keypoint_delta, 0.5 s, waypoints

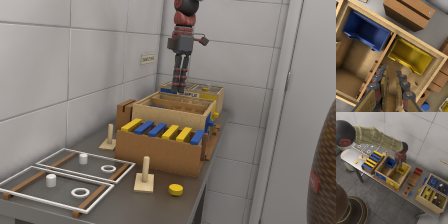R 50 179 1125, 0 100 0, -29 0 96, 13. Base. Camera 349, 3 24 97, 99 -11 0

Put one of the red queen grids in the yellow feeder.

R491501546518501514483501488
